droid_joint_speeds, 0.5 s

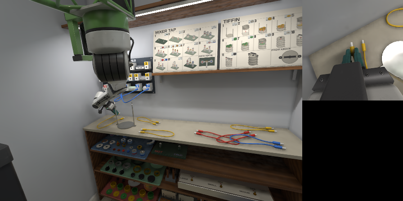R joints -27 73 -111 47 53 -72 111, 905 432 64, 56 -19 -81, -32 -95 0, 14. Torso joints 463. Base. Camera -94 -295 476, 90 34 -26, 34 -94 -7

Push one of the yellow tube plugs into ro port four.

[0.13, 0.26, 0.13, 0.57, 0.06, -0.41, 0.15, 1.00, 0.002, 0.000, 0.000, 0.000]
